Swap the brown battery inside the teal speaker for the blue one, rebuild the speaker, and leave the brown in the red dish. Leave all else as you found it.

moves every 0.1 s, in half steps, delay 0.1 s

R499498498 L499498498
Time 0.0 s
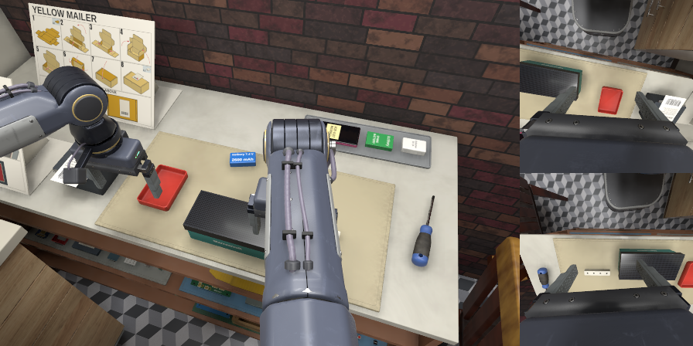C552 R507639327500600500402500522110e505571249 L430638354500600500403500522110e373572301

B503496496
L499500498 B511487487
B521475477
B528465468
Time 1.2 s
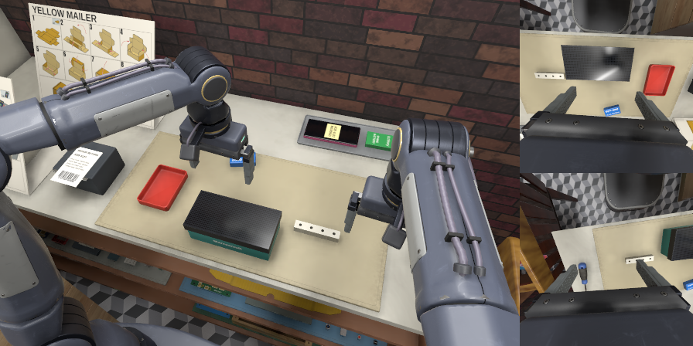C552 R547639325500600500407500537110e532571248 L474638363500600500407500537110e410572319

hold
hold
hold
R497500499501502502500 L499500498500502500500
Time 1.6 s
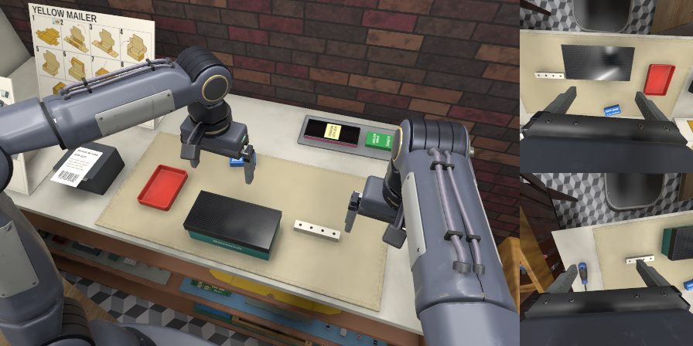C552 R547639325500600500407500537110e533571248 L475638363500600500407500537110e410572319

R486508505503512508500 L503506493500514500500
R475518510505524514500 L506512491500528500500
R471524510502530518500 L506516488500534500500
R468524510504530519500 L508516487500536500500
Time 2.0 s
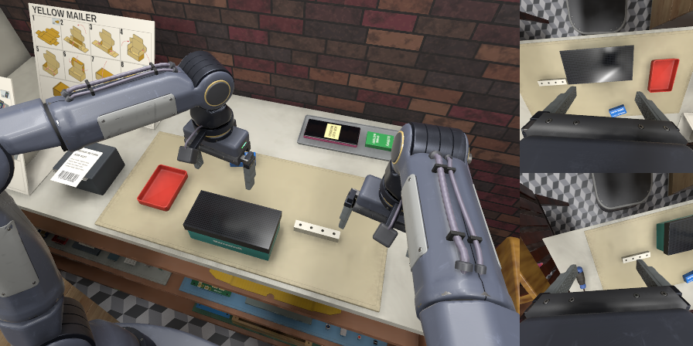C552 R544642327493600502412493548110e533571249 L476640362500600500413500550110e411572320

R467524513504530519500 L508516487500538500500
R469522512502530520500 L508516487500536500500
R469522512499530520500 L509516489502534499500
R467522513499530520500 L508516487502536499500
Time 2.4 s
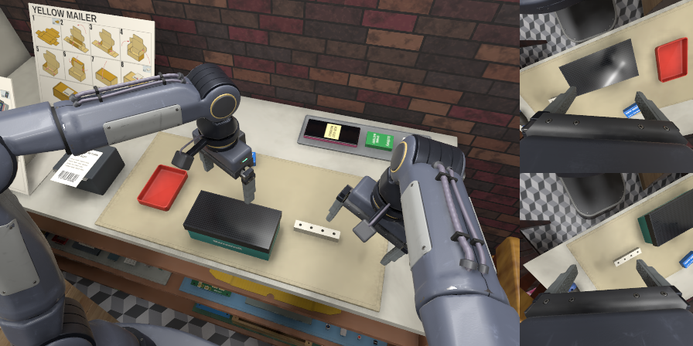C552 R537648330477597507431478569110e534572251 L479645359500600500433500574110e411573321

R467522513499530520500 L508516487500536500500
R469522512498530521500 L508516487500536500500
R469522512496528522500 L508516487500536500500
R469522512496528522500 L508516487500536500500
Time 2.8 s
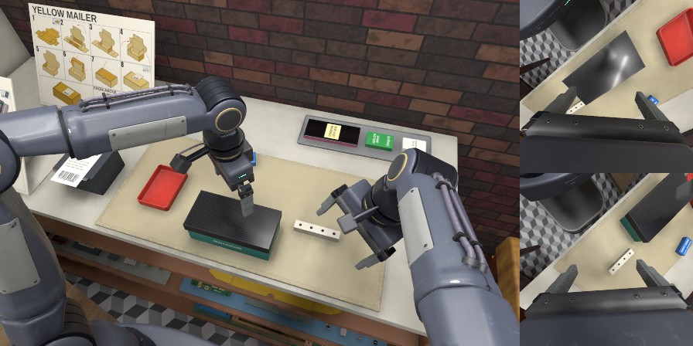C552 R530653333464592512452471583110e535572254 L481648357500600500456500590110e412574323

R469522512494528523500 L508516487499536498500
R469522512494526523500 L508516487500536500500
R469522512493526522500 L508514487500536500500
R469522512491526523500 L508516487500538500500
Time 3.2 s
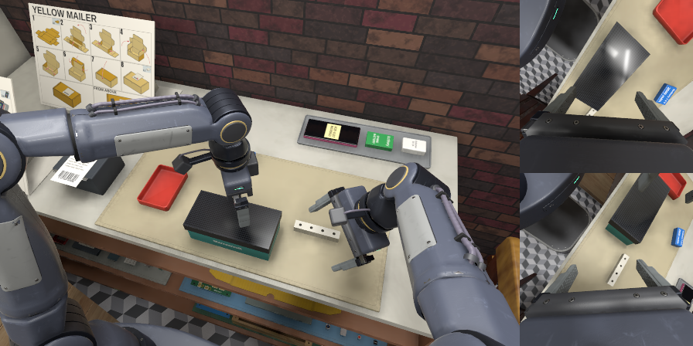C552 R524658335453587516472469591110e536573256 L483652354500600500479500598110e413574324

R469522512490526524500 L506516488500538500500
R470522513490526524500 L509516489500536500500
R469520512490524524500 L509516489500536500500
R471520510490522524500 L508516487500536500500
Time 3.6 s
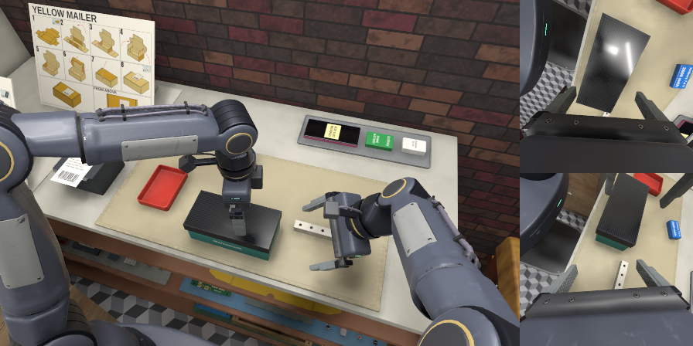C552 R517664339440577520500474597110e539575262 L485656352499600500512500599110e414576326

R472520512488522525500 L506516488500534500500
R470520513487522526500 L506514488499530498500
R469520512485522525500 L504508492501518497500
R469520512485520525500 L501500497502506499500
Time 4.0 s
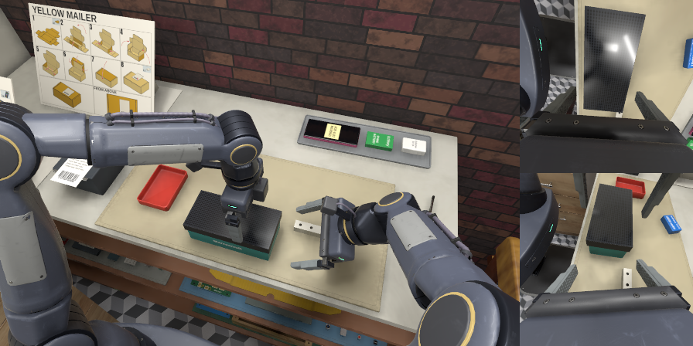C552 R511668342430567524520486597110e543578268 L487659350500600500532500595110e415576328

R471520510485520525500
R474518508486516522500
R483510504490510514500
hold
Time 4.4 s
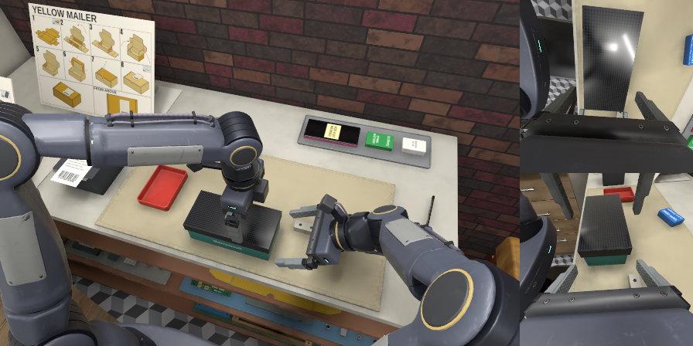C552 R506672344423558526532500595110e546581273 L487659350500600500532500595110e415576328

hold
hold
L499500498
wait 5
R497498499 L496498498
R496498498
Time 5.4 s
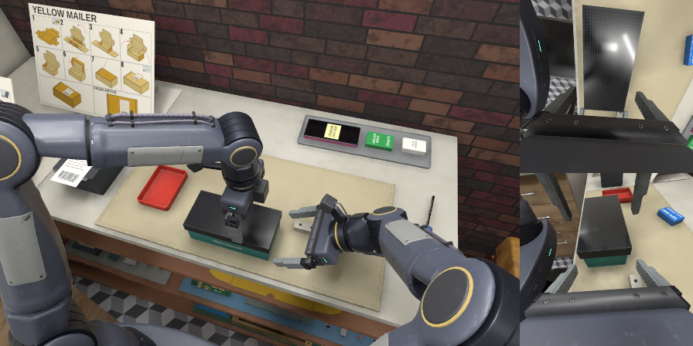C552 R505672344423558526533500595110e546582274 L487659350500600500532500595110e415576328

hold
R499498498 L499498498
hold
R497500499 L499500498
R483506504 L499512498
R468516507503498501500 L497526499
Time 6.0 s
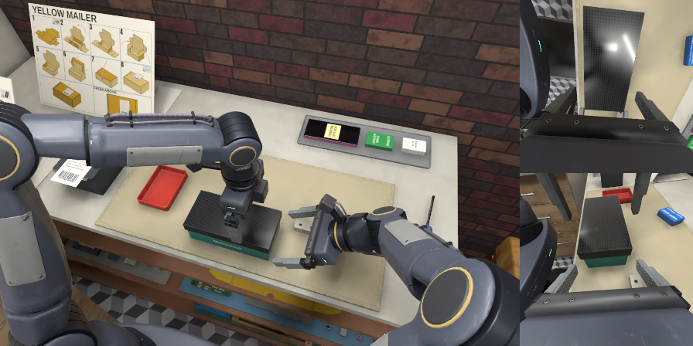C552 R505672344423558526533500595110e546582275 L487659350500600500532500595110e415576328

R461522510 L497534499
R461524510 L497536499
R464524511 L496536498
R470520509 L499528498500500500500
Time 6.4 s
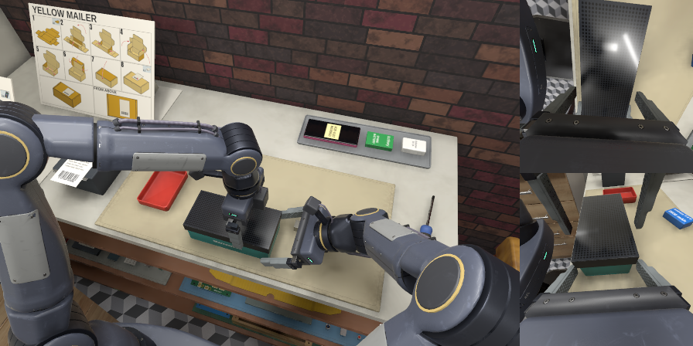C552 R497677346422557526532500595110e546585281 L486667350500600500532500595110e417578330

R481512504 L499514498
L499504498
R499498498
R499498498500500500460 L499498498500500500460
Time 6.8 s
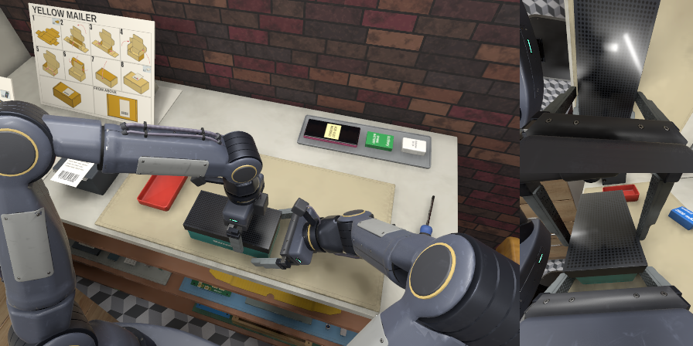C552 R494680347422557526532499595110e547586282 L486670350500600500532500595110e418578330

R499498498500500500460 L499498498500500500460
R499498498500500500460 L499498498500500500460
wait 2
R500500500500500500460 L499500498500500500460
R499498498500500500490 L499500498500500500490
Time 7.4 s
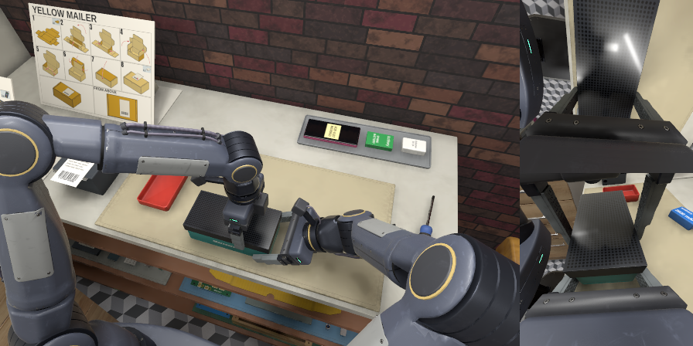C552 R494680347422557526532500595090e547586282 L486670350500600500532500595096e418578331

R499498498500500500490 L499498498500500500490
R499498498500500500490 L499500498500500500490
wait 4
R499502498 L498496497
R499504498 L498492497
R499506498 L498486497
R499508498 L499482498
R499510498 L499482498
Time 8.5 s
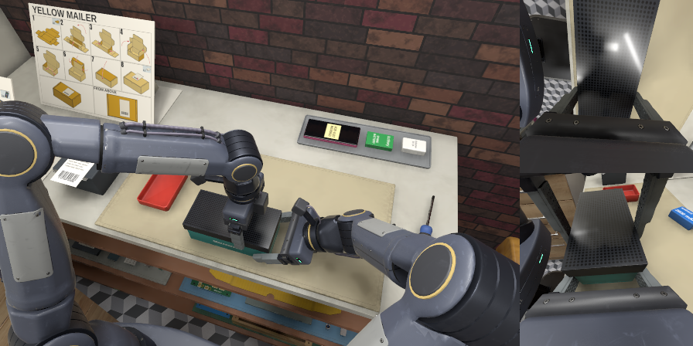C552 R494680347422557526532500595090e547586282 L486668350500600500532500595096e418578330

R499512498 L498484501
L498482501
L500480500
R499510498 L499478498
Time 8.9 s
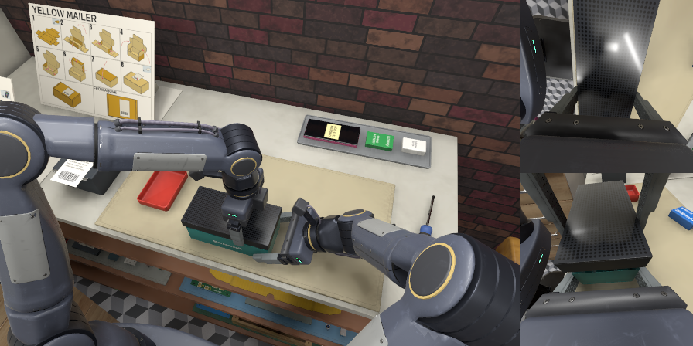C552 R494680347422557526532500595090e547586283 L486664350500600500532500595096e416577329

R499506498 L499478498
R499502498 L499476498
R499500498 L499478498
L499486498
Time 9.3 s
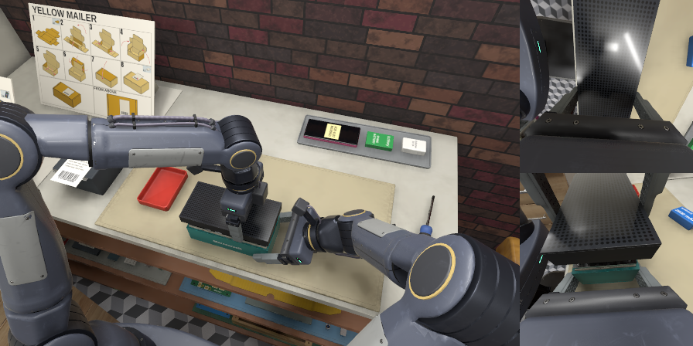C552 R494680347422557526532500595090e547586282 L486660350500600500532500595096e415577328

hold
hold
hold
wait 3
R499500498500500500520 L487500523
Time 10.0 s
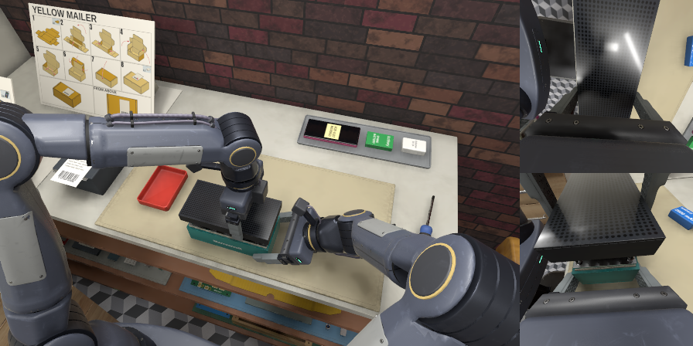C552 R494680347422557526532500595090e547586282 L486659350500600500532500595096e415576328

L473502553
L460504576
L456504588
L452506596
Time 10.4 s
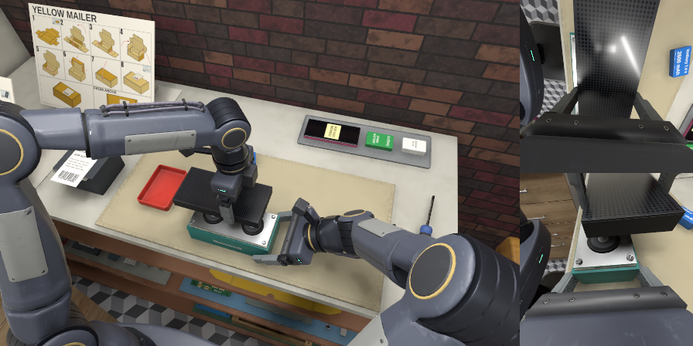C552 R494680347422557526532500595102e547586282 L480660362500600499532501595096e413578330

L452506596
L451504594
R502496499 L452504596
R514484493 L454506595
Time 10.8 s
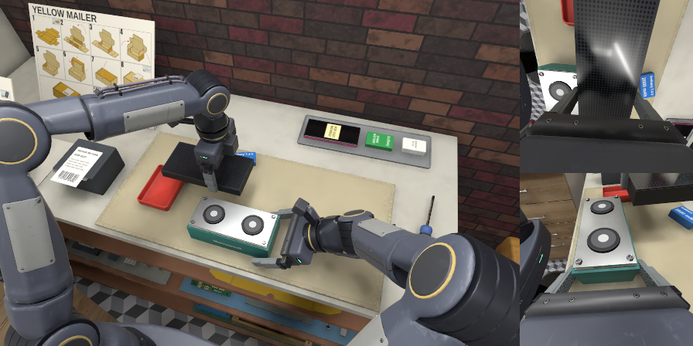C552 R494680347422557526532500595110e547586282 L469662387500600499533501595096e410583338

R530468487 L452506596
R542450483 L452504596
R549438483502500499460 L454508592
R545430488504496495460 L461532578
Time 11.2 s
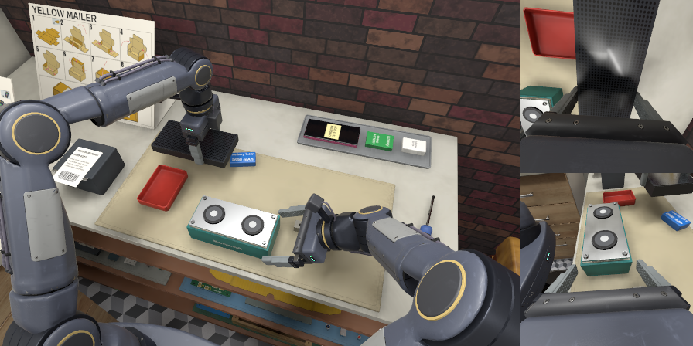C552 R501672345422557527532500595110e546582276 L460663405500600499533501595096e410589345

R540432494506492488460 L470556559
R544456501511486480500 L483566531
R554484504515482475460 L494562509
R561498504515480473469 L501548497
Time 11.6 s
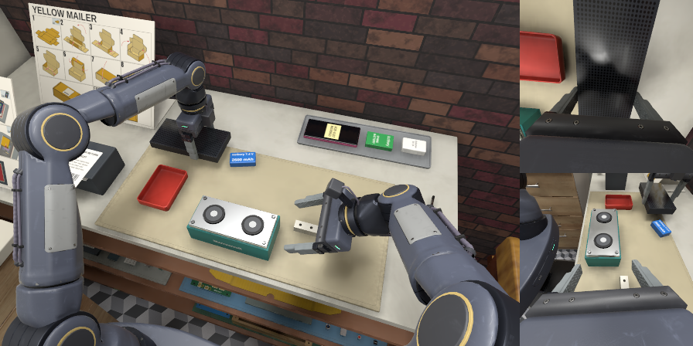C552 R513660345428565524522488597079e542577267 L454677416500600499532501595096e411599354

R560504502513478474500 L501532497500500500514
R560504502513478474500 L499512498
R561504504513478474500 L499502498
R561502504513476474500
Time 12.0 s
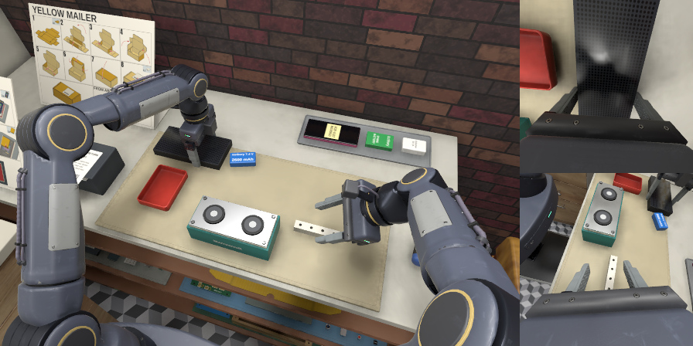C552 R527661346439577521502475597062e542578268 L454681416500600499532501595110e411600355

R561502504512474475500
R560502502511474473500
R560504502509474474500 L501494497
R560502502507474475500 L501478497
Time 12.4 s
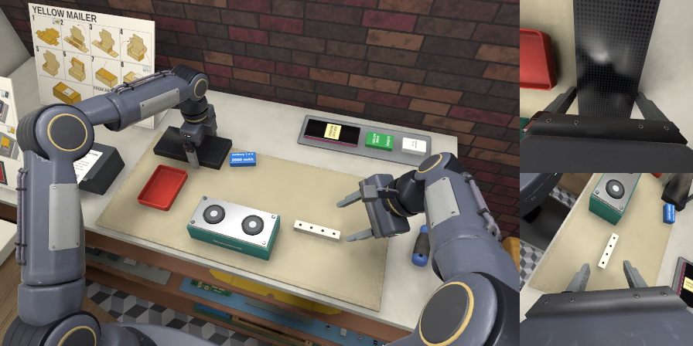C552 R540662347451586516477469592062e544579270 L454681416500600499532501595110e411600355

R563502503506474474500 L499456498
R563502503507472475500 L499432498
R561500504506472477500 L501414494502502499460
R561500504505472475500 L510412476502510496460
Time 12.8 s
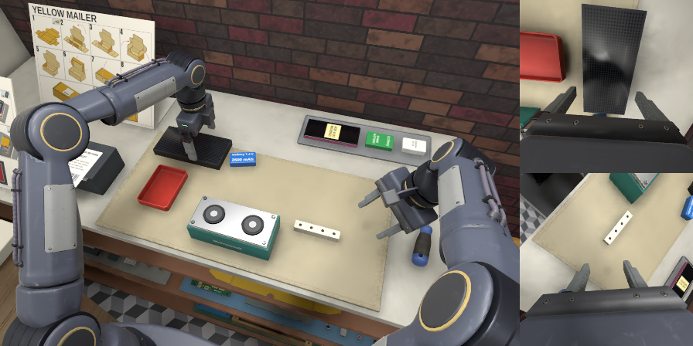C552 R555662348465593512453471583062e545581273 L455668416500600500533500594110e411596352

R562500501503470476500 L519416458502518492460
R562500501501470477500 L526432443503524486500
R563502503501470477500 L531444432503528483500
R561500504501472477500 L533452428506530484465
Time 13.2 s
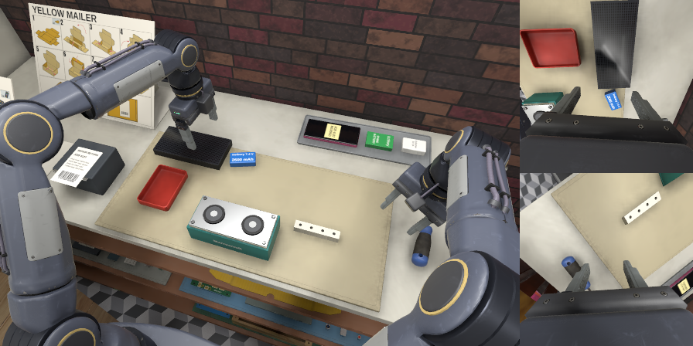C552 R569663349479598507431480569062e547583277 L460652404510600502548494587080e405587343

R561500504499470477500 L533452428506530484500
R563500503497470478500 L534450426506530484500
R560504502496470481500 L533452428508530483500
R547512502496476483500 L535452427509530484500
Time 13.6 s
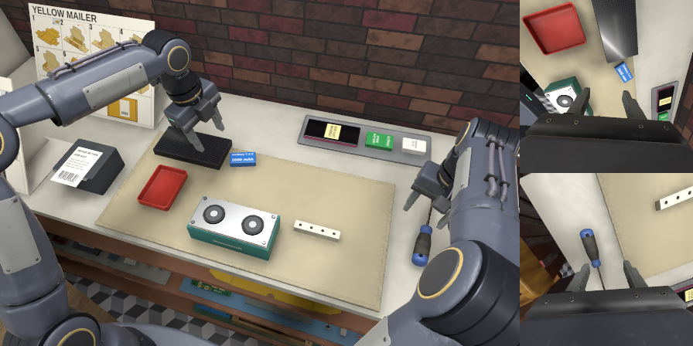C552 R583663350494600502415494552062e549587281 L468642389522597504566482573060e398579332

R533520502498484487500 L533450428509530484500
R517514500500492493500 L533450428510530483500
L532450427513528484500
L532452430513528484500
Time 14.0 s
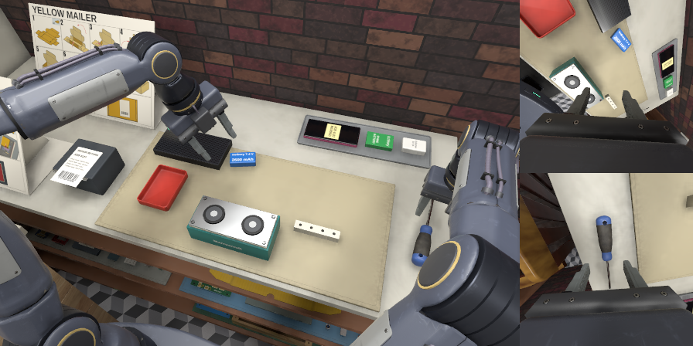C552 R587666350500600501411499545062e550588283 L475632375533594505576470557060e394576324

L533450428513528484500
L533450428514528485500
L533450428514528485500
L532450427516526484500
